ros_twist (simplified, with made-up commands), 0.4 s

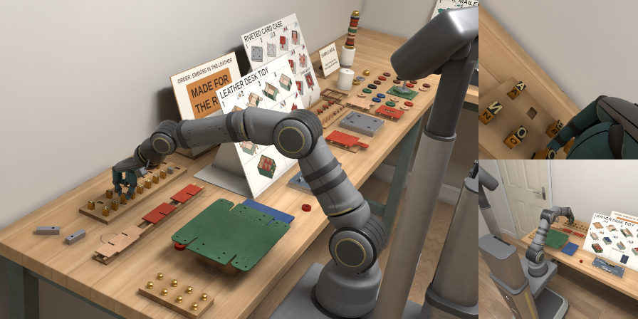R 637 46 38, 1 0 -100, 100 -5 1, 3, tips 13 27 104, 14 49 105, 6 37 58. Base. Camera -196 1185 887, 38 -80 -46, -87 -48 12

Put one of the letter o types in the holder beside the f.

twist: {linear: {x: -0.105, y: -0.081, z: 0.077}, angular: {x: -0.01, y: 0.00, z: -0.03}}
gripper: {position: 0.000}
thumb: {thumb_x: 0.000, thumb_y: 0.000, thumb_z: 0.000}
index: {index_x: 0.000, index_y: 0.000, index_z: 0.000}
middle: {middle_x: 0.000, middle_y: 0.000, middle_z: -0.004}
cmd_vel: {linear: {x: 0.000, y: 0.000}, angular: {z: 0.000}}
